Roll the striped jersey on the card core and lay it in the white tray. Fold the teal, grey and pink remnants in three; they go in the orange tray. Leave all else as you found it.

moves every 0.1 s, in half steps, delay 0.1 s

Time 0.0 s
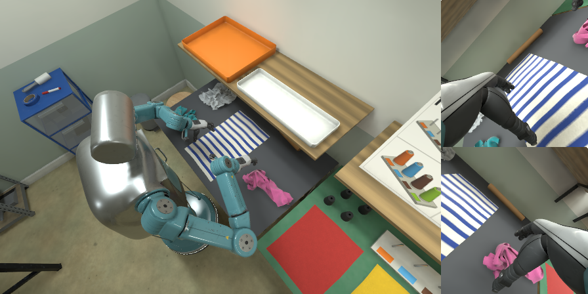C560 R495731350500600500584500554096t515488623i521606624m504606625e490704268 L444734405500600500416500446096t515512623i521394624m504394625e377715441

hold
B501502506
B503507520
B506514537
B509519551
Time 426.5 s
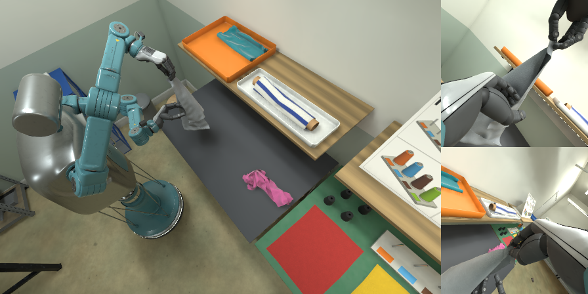C560 R429639416525596488587472459000t514549621i522554625m504552624e389614361 L431680403599506511511500401024t515473625i521434625m504433626e350693431

L506520497500484500500
L504520497500486500500
L503516496500488500500
L502510498500492500500
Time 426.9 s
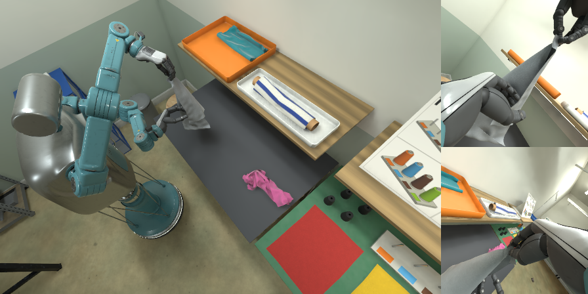C560 R429639416525596488587472459000t514549621i522554625m504552624e389614361 L432683403597506522522500402024t515473625i521434625m504433626e351695424

L502506500500496500500
L500502500
hold
hold
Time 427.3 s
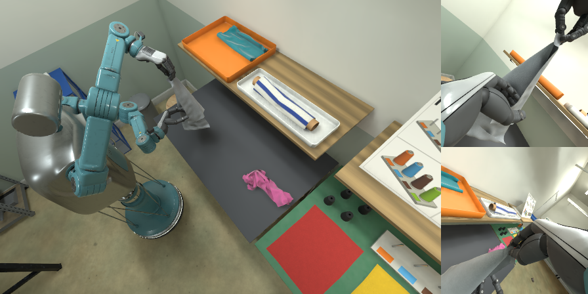C560 R429639416525596488587472459000t514549621i522554625m504552624e389614361 L432684403597506524524500403024t515473625i521434625m504433626e351695423

hold
hold
hold
hold
hold
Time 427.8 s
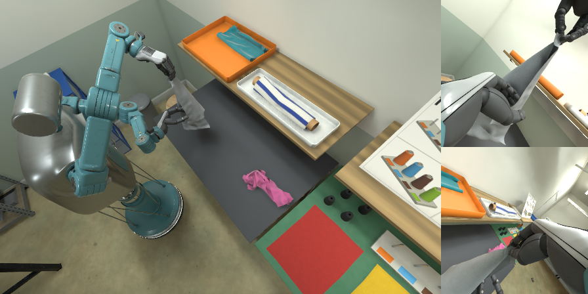C560 R429639416525596488587472459000t514549621i522554625m504552624e389614361 L432684403597506523523500403024t515473625i521434625m504433626e351695423

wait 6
L502504500
L502508500
L502512498500498502500
L502514498
L504516499
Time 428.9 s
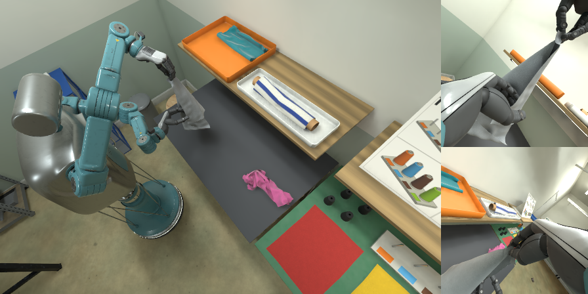C560 R429639416525596488587472459000t514549621i522554625m504552624e389614361 L432686403597507524524500403024t515473625i521434625m504433626e351696422

L504520501500498500500
L504520501
L504520499
L504520499498498500500
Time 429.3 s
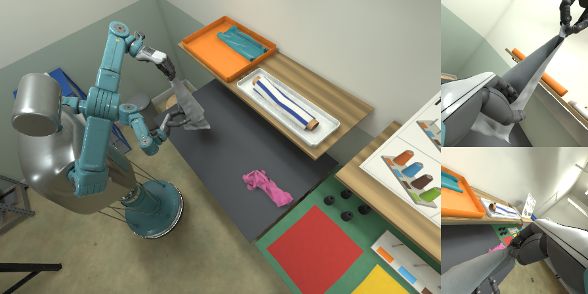C560 R429639416525596488587472459000t514549621i522554625m504552624e389614361 L433690403597507525525501403024t515473625i521434625m504433626e350698420

L504520499
L504520499
L504520499
L504520499500498500500
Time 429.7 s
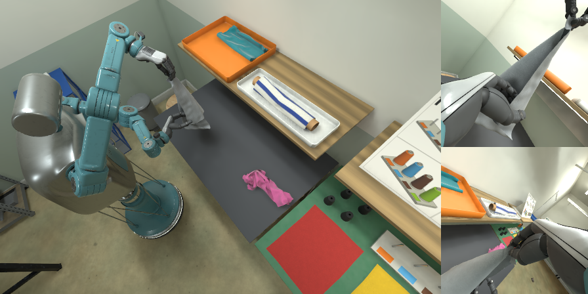C560 R429639416525596488587472459000t514549621i522554625m504552624e389614361 L434694403596507526526500404024t515473625i521434625m504433626e350700418

L502520498
L502518498
L502516500e495512491
L502512500e495512489
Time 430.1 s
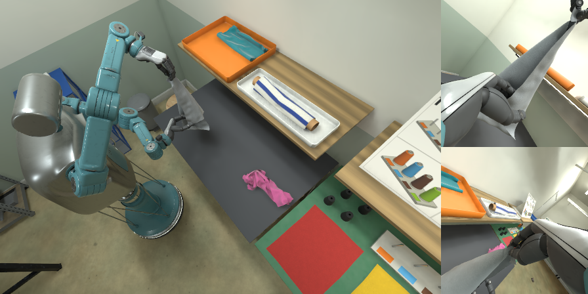C560 R429639416525596488587472459000t514549621i522554625m504552624e389614361 L435698402596507527527500404024t515473625i521434625m504433626e349701416

L502510498e495510491
hold
L500502500
L500500500500498500500
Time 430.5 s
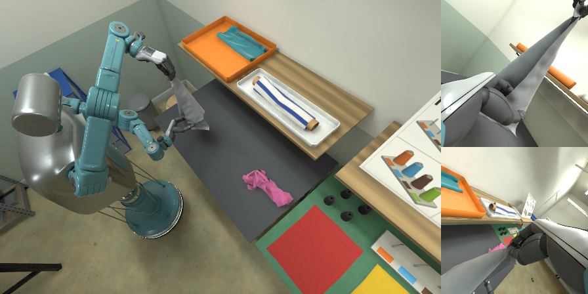C560 R429639416525596488587472459000t514549621i522554625m504552624e389614361 L435700402596507527527500404024t515473625i521434625m504433626e348703415

hold
L500500500
hold
hold
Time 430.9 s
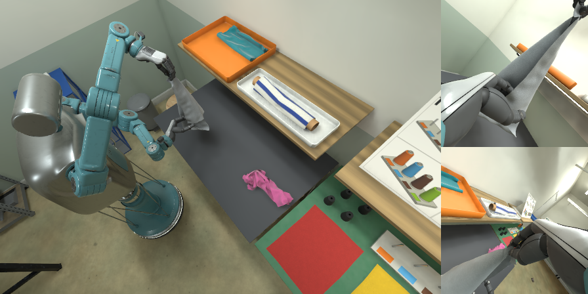C560 R429639416525596488587472459000t514549621i522554625m504552624e389614361 L435700402596507528528500404024t515473625i521434625m504433626e348702415

hold
hold
hold
hold
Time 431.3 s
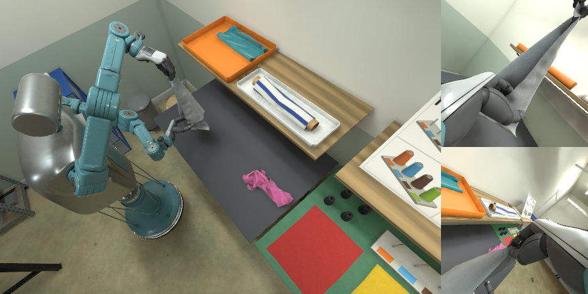C560 R429639416525596488587472459000t514549621i522554625m504552624e389614361 L435700402596507528528500404024t515473625i521434625m504433626e348703415

hold
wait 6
L498500502t500498500i500501500m500502500
L497500504t501495499i500502499m500502499
L497500506t502484496i500509498m500505498
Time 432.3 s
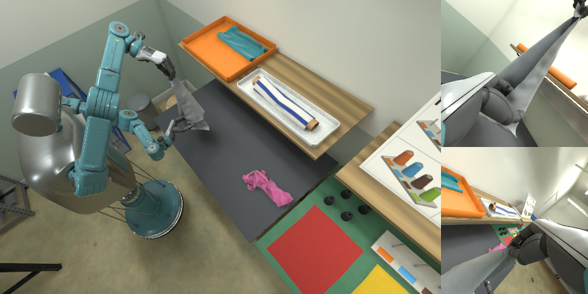C560 R429639416525596488587472459000t514549621i522554625m504552624e389614361 L435700403596507528528500404021t515471624i521435625m504435625e348703415

L497500506t500495500i500504500m500505500
L497500506
L497500506t499502502i500501501m500503501
L497500506t500499500i500503500m500504500
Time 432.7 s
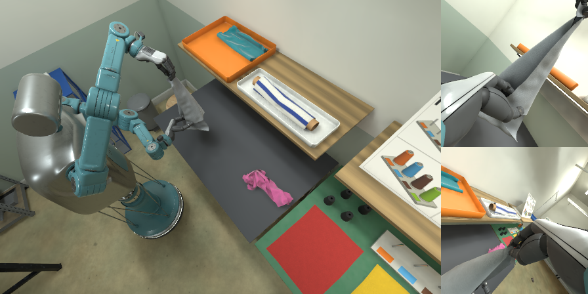C560 R429639416525596488587472459000t514549621i522554625m504552624e389614361 L434700404596507528528500404011t515465624i521439625m504440625e348703417

L497500506t500496500i500504500m500505500
L497500506t500495500i500504500m500505500
L497500504i500504500m500505500
Lt500496500i500504500m500505500
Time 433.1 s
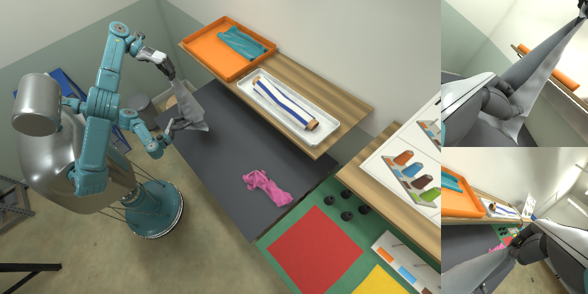C560 R429639416525596488587472459000t514549621i522554625m504552624e389614361 L434700405596507528528500404001t515461624i521444625m504445625e347704418

Lt500495500i500504500m500505500
Lt500495500i500505500m500506500
Lt500493499i500506499m500506499
Lt500498499i500507499
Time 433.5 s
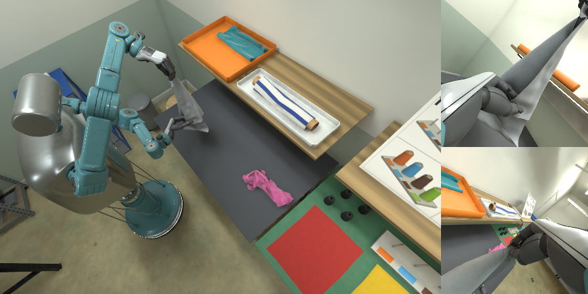C560 R429639416525596488587472459000t514549621i522554625m504552624e389614361 L434700405596507528528500404000t515461626i522446626m503449627e347704418

Lt500490497i499507498
Lt502476490i498515493m501509495
Lt504464483i497522489m502512493
Lt505460479i497525487m502514492
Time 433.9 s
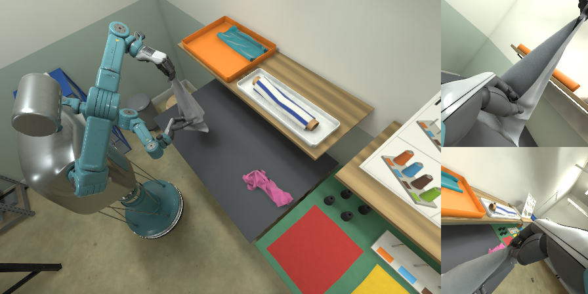C560 R429639416525596488587472459000t514549621i522554625m504552624e389614361 L434700405596507528528500404000t515460625i522447626m502452626e347704418

hold
Lm503512493
hold
hold
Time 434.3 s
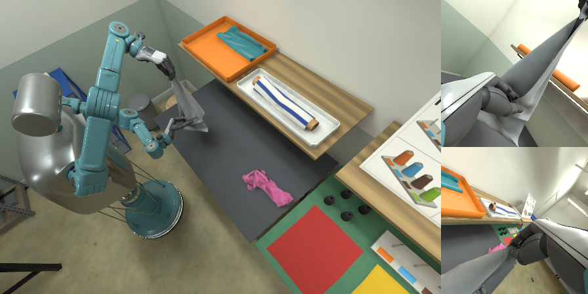C560 R429639416525596488587472459000t514549621i522554625m504552624e389614361 L434700405596507528528500404000t515459625i521447626m504452626e347704418

hold
hold
hold
hold
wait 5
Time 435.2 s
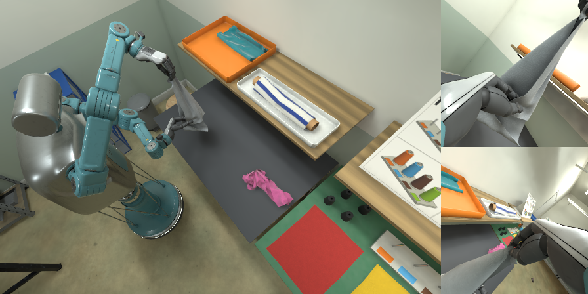C560 R429639416525596488587472459000t514549621i522554625m504552624e389614361 L434700405596507528528500404000t515459625i521447626m504452626e347704418

hold
hold
hold
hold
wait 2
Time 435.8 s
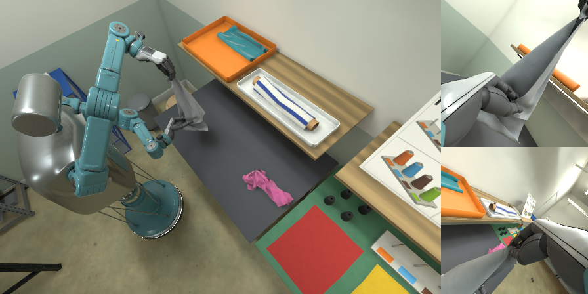C560 R429639416525596488587472459000t514549621i522554625m504552624e389614361 L434700405596507528528500404000t515459625i521447626m504452626e347704418

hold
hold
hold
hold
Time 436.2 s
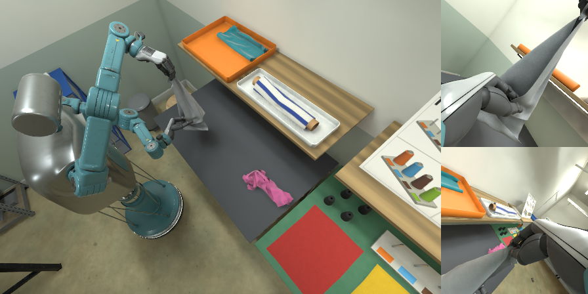C560 R429639416525596488587472459000t514549621i522554625m504552624e389614361 L434700405596507528528500404000t515459625i521447626m504452626e347704418

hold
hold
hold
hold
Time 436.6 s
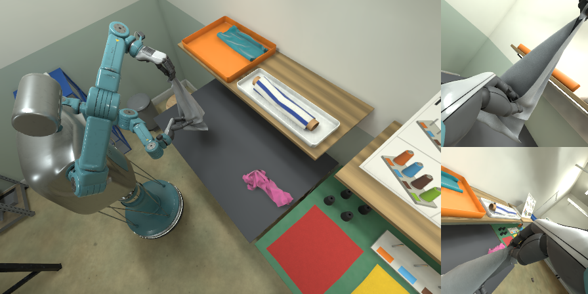C560 R429639416525596488587472459000t514549621i522554625m504552624e389614361 L434700405596507528528500404000t515459625i521447626m504452626e347704418

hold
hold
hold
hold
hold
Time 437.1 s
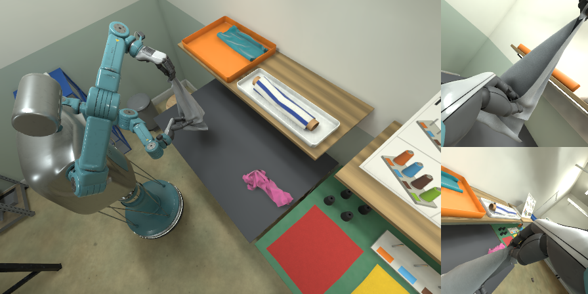C560 R429639416525596488587472459000t514549621i522554625m504552624e389614361 L434700405596507528528500404000t515459625i521447626m504452626e347704418

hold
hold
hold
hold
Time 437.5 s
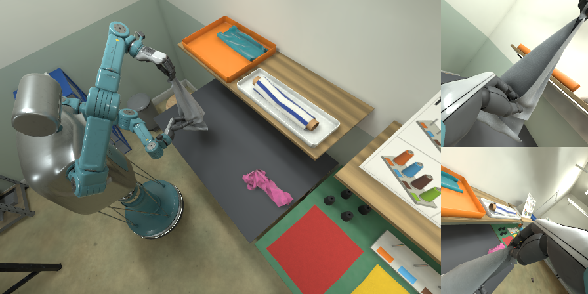C560 R429639416525596488587472459000t514549621i522554625m504552624e389614361 L434700405596507528528500404000t515459625i521447626m504452626e347704418

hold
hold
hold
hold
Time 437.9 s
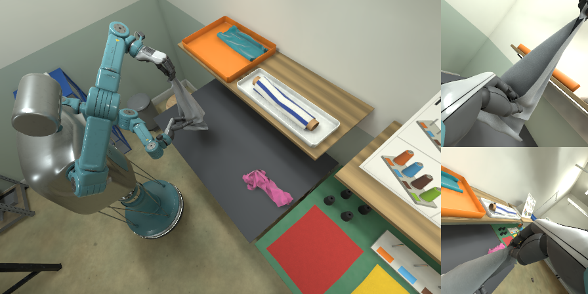C560 R429639416525596488587472459000t514549621i522554625m504552624e389614361 L434700405596507528528500404000t515459625i521447626m504452626e347704418

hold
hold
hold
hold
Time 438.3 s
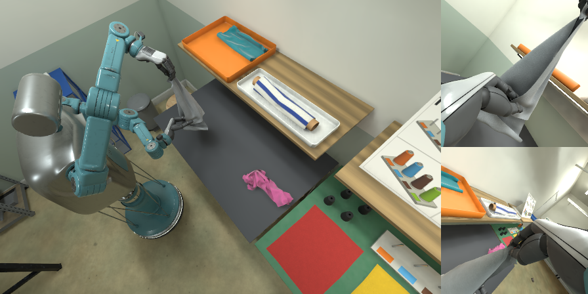C560 R429639416525596488587472459000t514549621i522554625m504552624e389614361 L434700405596507528528500404000t515459625i521447626m504452626e347704418

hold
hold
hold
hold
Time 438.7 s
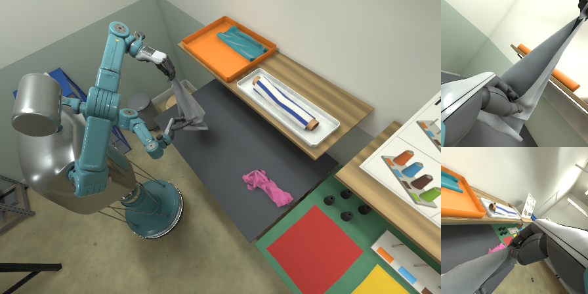C560 R429639416525596488587472459000t514549621i522554625m504552624e389614361 L434700405596507528528500404000t515459625i521447626m504452626e347704418

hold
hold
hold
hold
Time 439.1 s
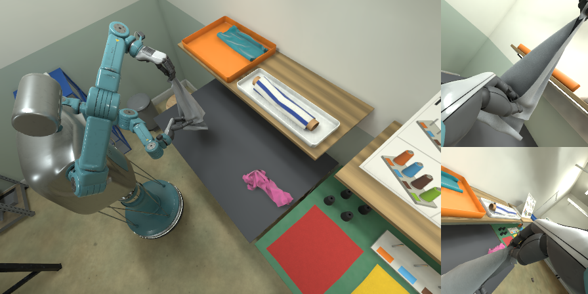C560 R429639416525596488587472459000t514549621i522554625m504552624e389614361 L434700405596507528528500404000t515459625i521447626m504452626e347704418

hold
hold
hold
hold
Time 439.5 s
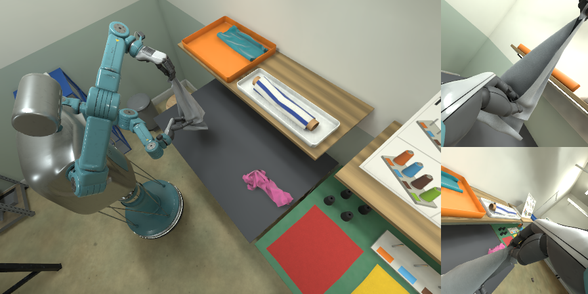C560 R429639416525596488587472459000t514549621i522554625m504552624e389614361 L434700405596507528528500404000t515459625i521447626m504452626e347704418

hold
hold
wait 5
L498500500500502502500
R502500500498496500500 L492496499501504504500
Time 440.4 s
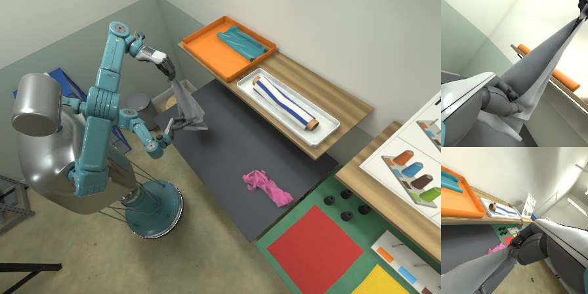C560 R429639416525596488587472459000t514549621i522554625m504552624e389614361 L434700405596507528528500404000t515459625i521447626m504452626e347704418

R504502499498492500500 L482492498501506508500
R506502499500488500500e519498480 L471486494500510512500
R506500497500484498500 L463482491500514516500
R506502499500480498500 L458478494502516518500
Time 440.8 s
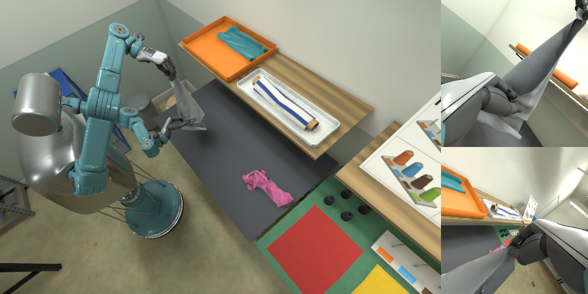C560 R430640416526596489589472465000t514549621i522554625m504552624e392613357 L429698403597514522522502402000t515459625i521447626m504452626e346705424

R508502497500478500500 L456476498501516520500
R508504497500476500500 L461476505501518522500e496492544
R508504497500476500500 L468478510503518523500e498486548
R508504499500478498500 L475478519505518521500e497476552
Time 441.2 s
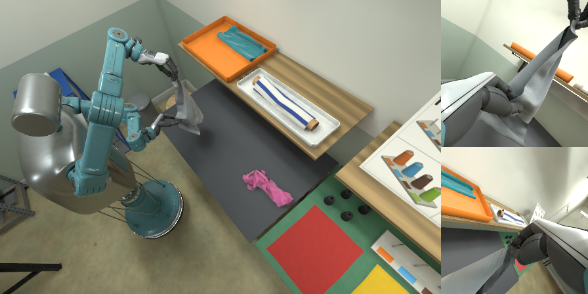C560 R432640416528596494594471481000t514549621i522553625m504552624e397612350 L420694403595529509508505400000t514459625i521447626m504452626e344704433

R506504499500480498500 L480478526505518521500e496464558
R506504497500480498500 L484478532507518521500e493458566
R506504497500480500500 L483480538507520521500e487466565
R508506497500480500500 L480482542507520521500e479474564
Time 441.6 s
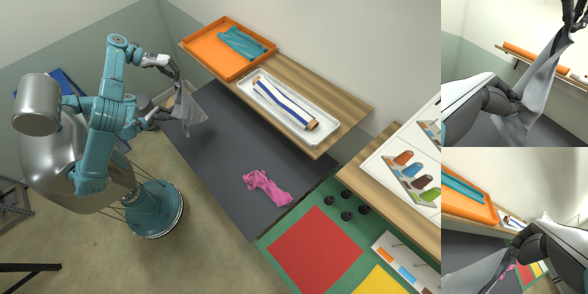C560 R433641415530595498595470495000t514549621i522553624m504553624e401611344 L416690408590543498494509401000t514459625i521447626m504452626e342696446

R506506499500480498500 L476482545509518519500e475470563
R504506499500480498500 L476480547509518519500e471468563
R504506499500480500500 L476480547507518521500e466474558
R506508499500480500500 L476480547507520521500e463476553
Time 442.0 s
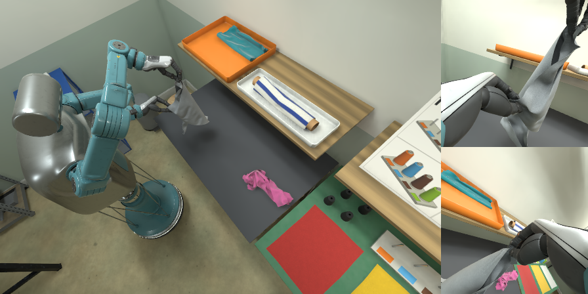C560 R435642415531595503595469509000t514549621i522552624m504552624e404611338 L410686417582556489478513403000t514459625i521447626m504452626e336690459

R506508497500480498500 L478480545509520519500e463474552
R504508497500482498500 L478478545509518519500
R504506499500482498500 L480476544511518520500
R504508499502482498500 L482474542514518518500
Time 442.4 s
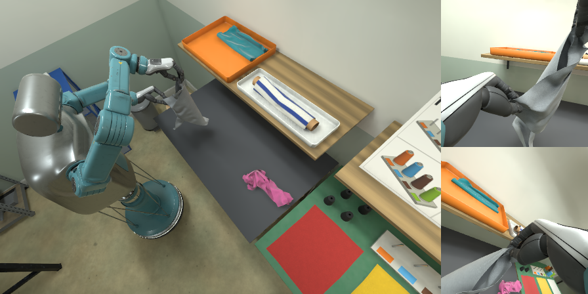C560 R436644415532595507592467522000t513549621i522552624m504552624e408613332 L405682427570569482463514408000t514459625i521447626m504452626e328685469

R504510499502484500500 L486470545518516517500
R504508499500484500500 L492468547520514517500
R504508499500484498500 L495466550518514517500
R504508499500484498500 L497466552518514517500
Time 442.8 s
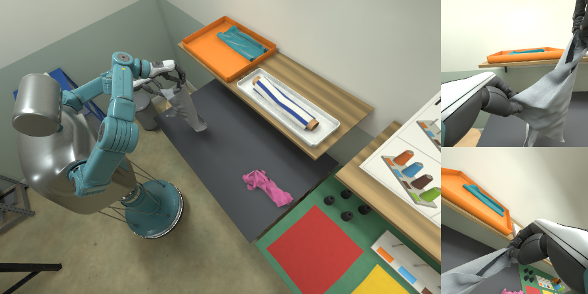C560 R437646415531594511588467533000t513549621i522552624m503553624e411615328 L402676436559579484450520415000t514459625i521447626m504452626e322677475

R504510499500484498500 L499464550520514517500
R504510499502486498500 L502464549520514515500e480456515
R502510498502484498500 L504464547518516515500e482454512
R502510498500484498500 L504464543518516517500
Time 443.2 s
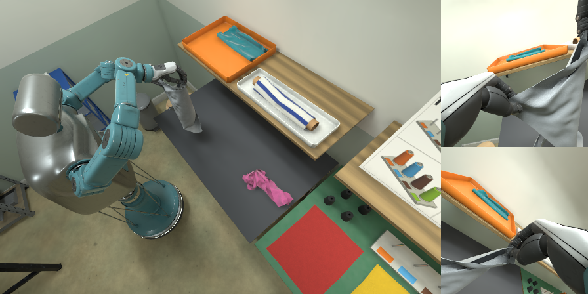C560 R438648415531594516583465543000t513549621i522552624m503553624e414617323 L401669447547588490439524424000t514459625i521447626m504452626e318668479

R500510498500484500500 L505464539520514515500
R500510498500484500500 L506466533523512511500
R502510498502486498500 L504468529525510509500
R500510498502486498500 L503468525525510507500
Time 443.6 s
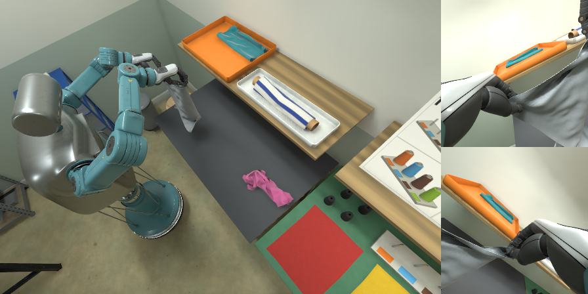C560 R438650415530593520578464552000t513549621i522552624m503553624e416620319 L401662455537593500429528435000t514458625i521447626m504452626e317661479

R500510498500486500500 L503466523526510505500
R500510500500486500500 L505468521526510505500
R500510500500488500500 L506472517522508505500
R500508500502490500500 L505480511518508504500
